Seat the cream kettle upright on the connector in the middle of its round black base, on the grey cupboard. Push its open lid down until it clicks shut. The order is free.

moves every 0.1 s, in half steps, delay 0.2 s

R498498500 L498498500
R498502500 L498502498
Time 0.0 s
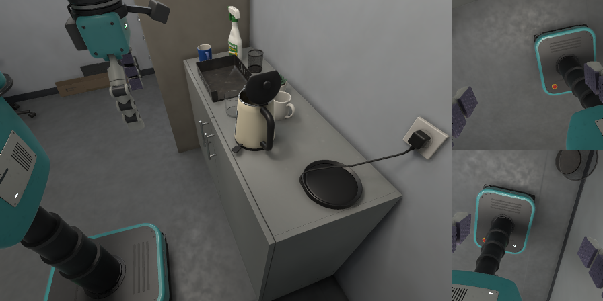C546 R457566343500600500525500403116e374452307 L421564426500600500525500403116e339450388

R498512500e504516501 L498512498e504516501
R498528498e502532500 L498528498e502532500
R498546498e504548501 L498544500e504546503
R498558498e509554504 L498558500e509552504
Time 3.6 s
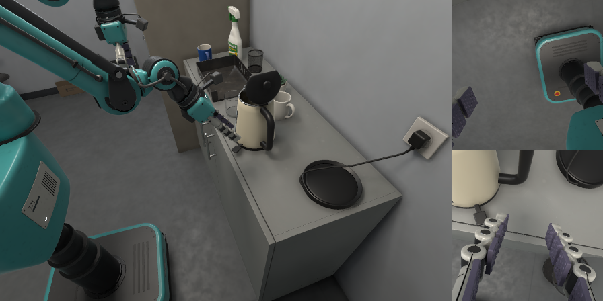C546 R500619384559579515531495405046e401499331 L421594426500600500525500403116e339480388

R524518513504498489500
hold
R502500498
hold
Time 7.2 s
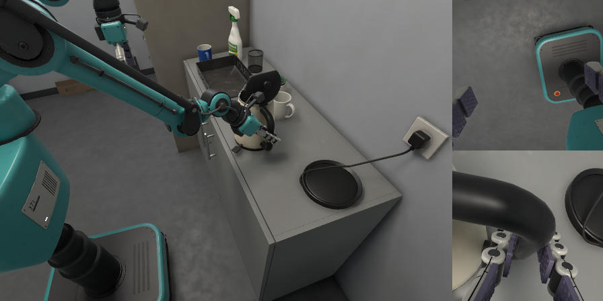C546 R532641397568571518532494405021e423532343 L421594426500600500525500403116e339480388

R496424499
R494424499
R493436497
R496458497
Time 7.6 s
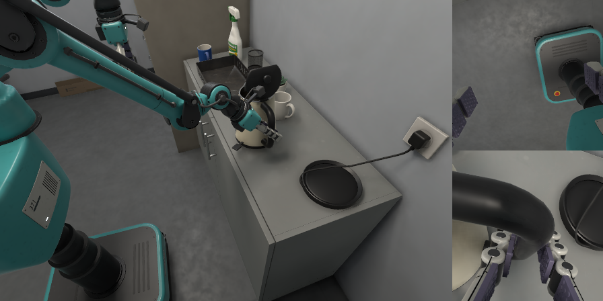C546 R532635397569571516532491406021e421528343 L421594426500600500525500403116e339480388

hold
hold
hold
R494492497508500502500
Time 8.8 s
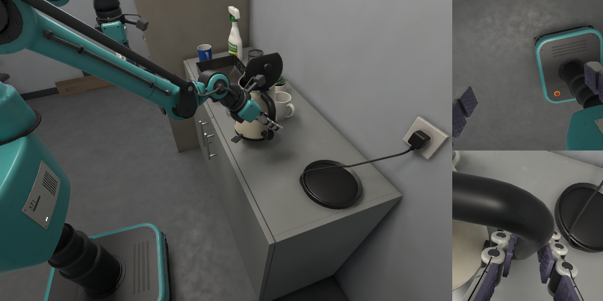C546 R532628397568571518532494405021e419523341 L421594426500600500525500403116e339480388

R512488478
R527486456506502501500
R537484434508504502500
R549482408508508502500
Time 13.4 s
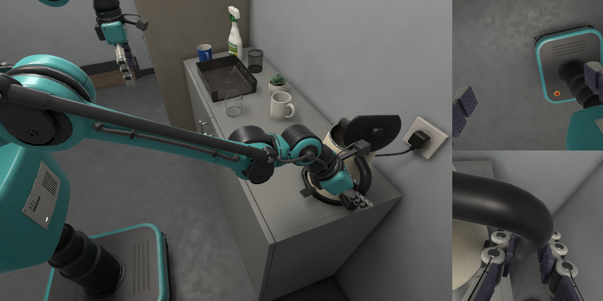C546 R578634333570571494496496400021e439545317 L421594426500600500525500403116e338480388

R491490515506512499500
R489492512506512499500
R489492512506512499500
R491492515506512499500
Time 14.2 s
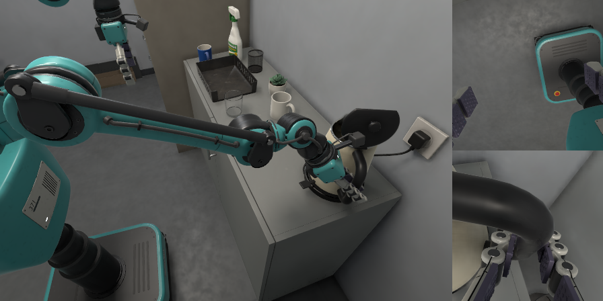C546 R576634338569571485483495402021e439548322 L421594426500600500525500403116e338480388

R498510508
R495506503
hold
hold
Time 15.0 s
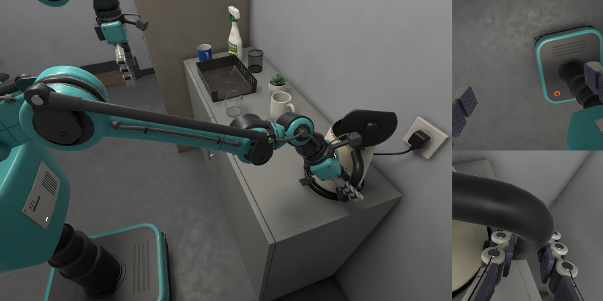C546 R577637341568571483479496402021e439553324 L421594426500600500525500403116e338480388

R498494502
R499494504
R500494508
R500494508
hold
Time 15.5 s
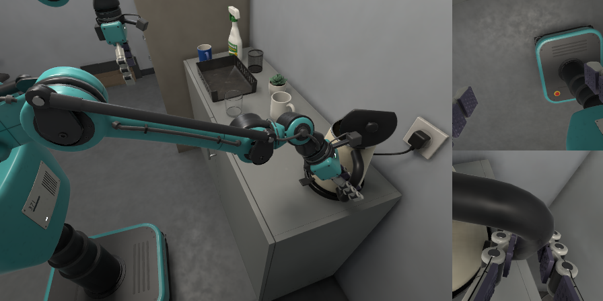C546 R577637341568571482479496402021e439553324 L421594426500600500525500403116e339480388

R497494504
hold
hold
R499494496
R502494490
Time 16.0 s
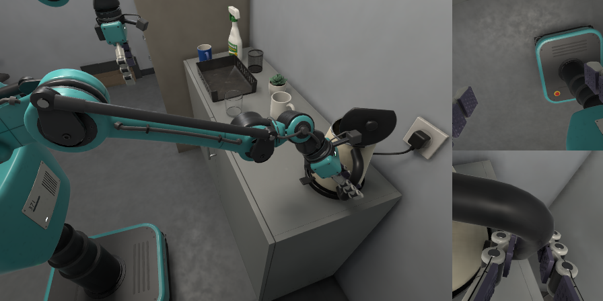C546 R577637342568571482479495402021e439554325 L421594426500600500525500403116e339480388

R502488490
R500482492
R500480502
R498484508
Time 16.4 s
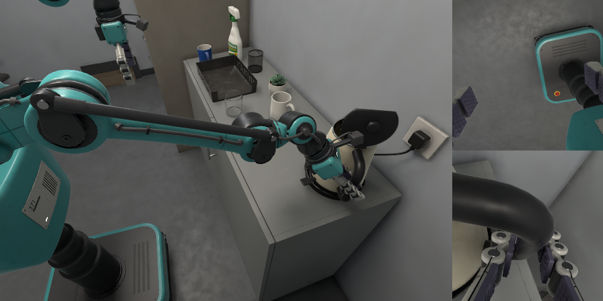C546 R578637341568571483479496402021e439554324 L421594426500600500525500403116e339480388

R498490510
R497498506
R496500501
R496500501
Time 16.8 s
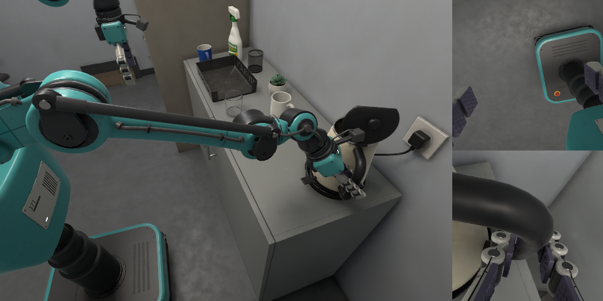C546 R578636342568571482479494402021e439555324 L421594426500600500525500403116e338480388

R496498499
hold
hold
hold
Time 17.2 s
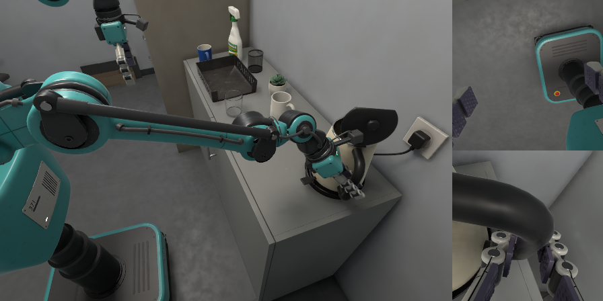C546 R578637342568571482479495402021e439555324 L421594426500600500525500403116e338480388

R498498500498500500521
hold
hold
hold
hold
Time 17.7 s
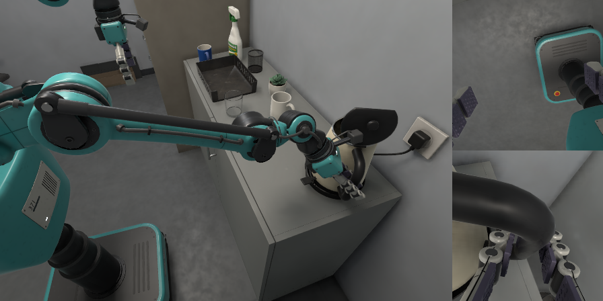C546 R578637342568571482479494402033e439556325 L421594426500600500525500403116e339480388

hold
R490492500
R477484502
R458468508
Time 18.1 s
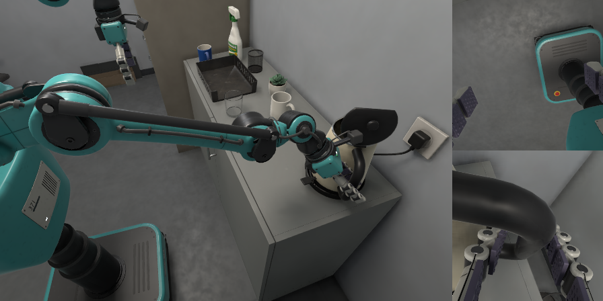C546 R578637342568571482479495402042e439556325 L421594426500600500525500403116e339480388

R435446512
R426424514500500500460
R434402514500500500460
R453386509500498500460
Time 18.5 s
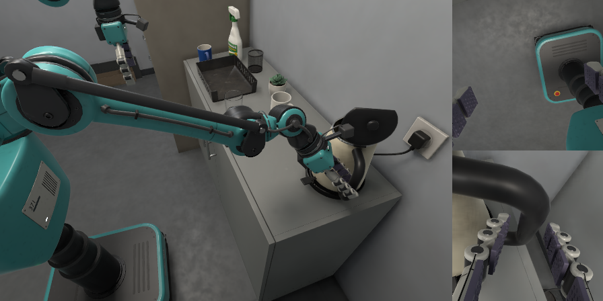C546 R571632344568571482479495402042e437546325 L421594426500600500525500403116e339480388

R476376506500494500462
R499372504502486498500
R519374506503478496500
R536384513503472493500
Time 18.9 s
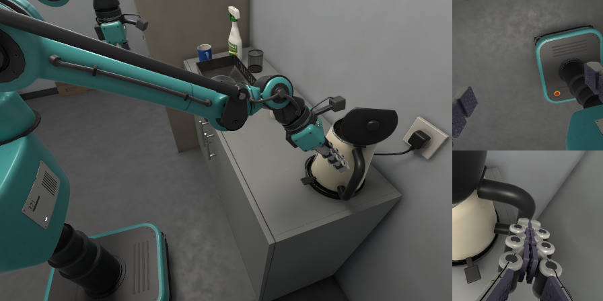C546 R564614345569571483482495402000e430527325 L421594426500600500525500403116e339480388

R548400528503468493500
R550424546504468491500
R540448565503470493500
R531474583503470493500
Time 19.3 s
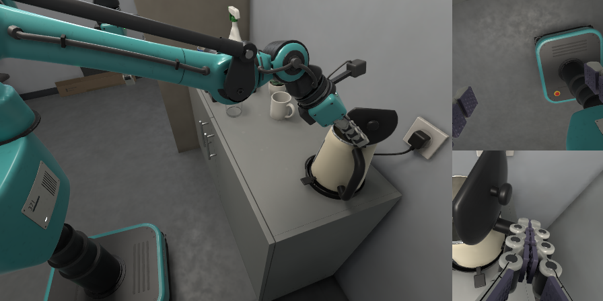C546 R570595349572569496497497400000e426520321 L421594426500600500525500403116e339480388

R523498600505470493500
R523518602505472493500
R524530596503478493500
R524538576503486494500
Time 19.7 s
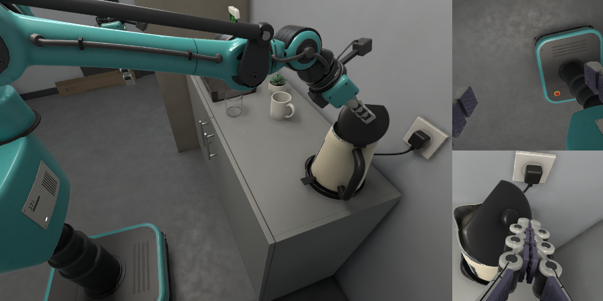C546 R576592363574566510514499401000e429524323 L421594426500600500525500403116e339480388

R517540550
R509538526502496498500
R502532511
R502526502
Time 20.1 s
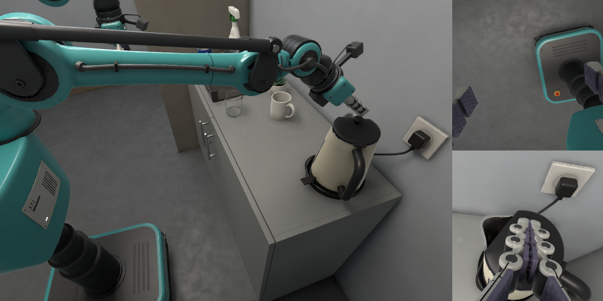C546 R580599375575564517522500402000e433536327 L421594426500600500525500403116e339480388

R502522500
R504520499
hold
hold
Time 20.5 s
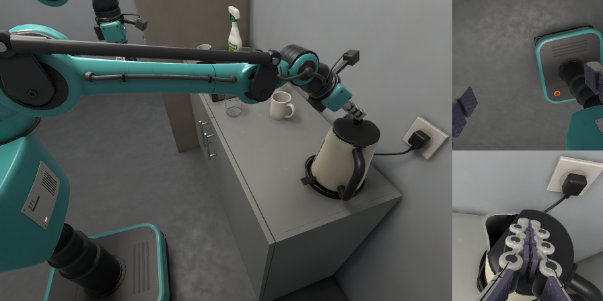C546 R580602376575563518523500403000e434540328 L420594426500600500525500403116e339480388

hold
R500502500
R496484499497500504540
R490448498497500504540
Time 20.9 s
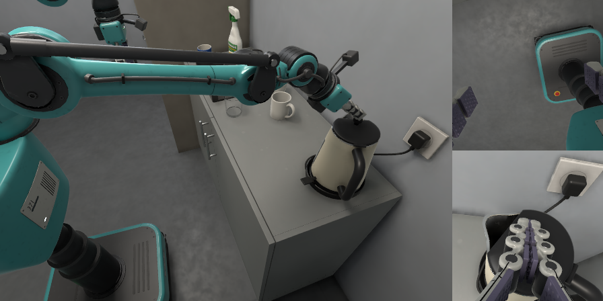C546 R580602376576563518523500403000e435541328 L420594426500600500525500403116e339480388

R479408494500500502540
R458382486500500500540
R441376478500500500540
R428390474500500500540
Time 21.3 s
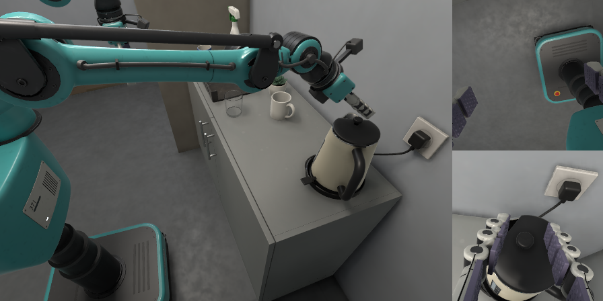C546 R580597376574564517523500403043e433536328 L421594426500600500525500403116e339480388

R424406473500500500540
R431432476500500500525
R449452482
R470474488
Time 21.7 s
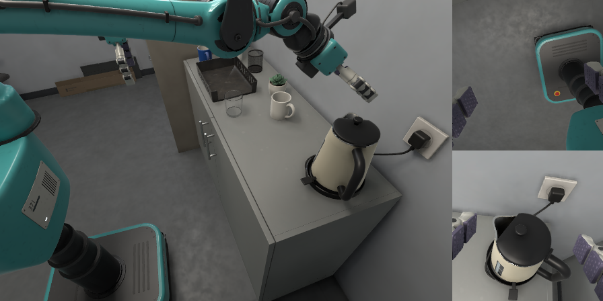C546 R567576372574564518523500403110e423516324 L421594426500600500525500403116e339480388

hold
hold
R498496498
hold
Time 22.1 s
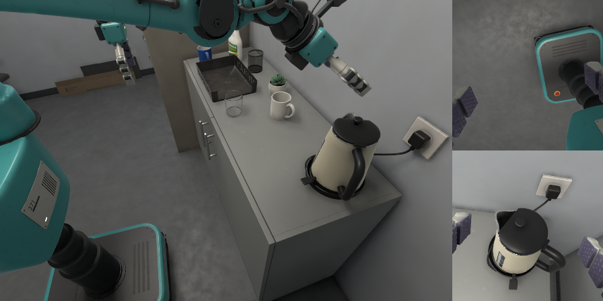C546 R562572370574564517523500403116e417508322 L421594426500600500525500403116e339480388

hold
hold
hold
hold
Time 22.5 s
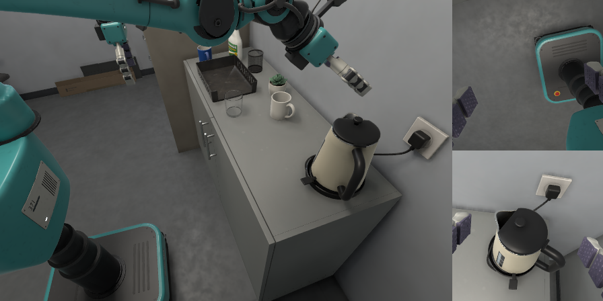C546 R562572370574564517523500403116e417508322 L421594426500600500525500403116e339480388

hold
hold
hold
hold
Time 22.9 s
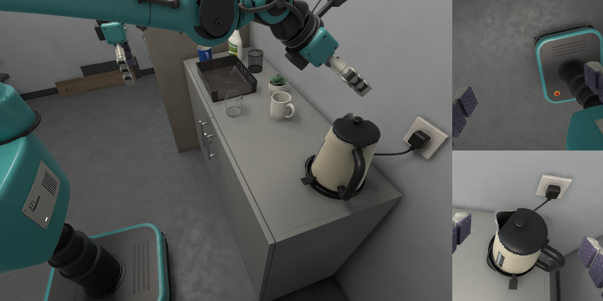C546 R562572370574565517523500403116e417508322 L421594426500600500525500403116e339480388

hold
hold
hold
hold
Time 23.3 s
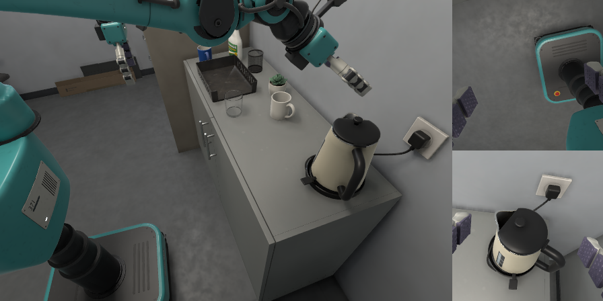C546 R562572370574565517523500403116e417508322 L421594426500600500525500403116e339480388

done
